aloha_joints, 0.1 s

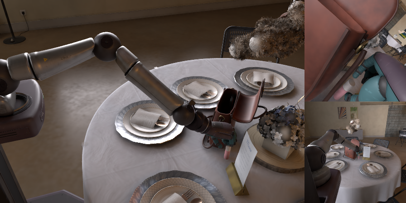R joints -2 82 -43 60 140 21 -97, 790 -229 77, 33 -8 -94, 89 -33 33, 20, tips 15 22 124, 15 71 126, 6 44 74, -10 40 66, -21 39 60. Torso joints 718. Camera 287 -842 788, 26 78 -57, 95 -32 -1
[-0.033, 1.431, -0.750, 1.056, 2.435, 0.374, -1.691, 0.21, 0.015, 0.022, 0.124, 0.015, 0.071, 0.126, 0.006, 0.044, 0.074, -0.010, 0.040, 0.066, -0.021, 0.039, 0.060, 0.718]

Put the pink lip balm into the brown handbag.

[-0.023, 1.472, -0.753, 1.008, 2.458, 0.362, -1.694, 0.22, 0.015, 0.022, 0.124, 0.015, 0.071, 0.126, 0.006, 0.044, 0.075, -0.010, 0.040, 0.067, -0.021, 0.040, 0.060, 0.718]
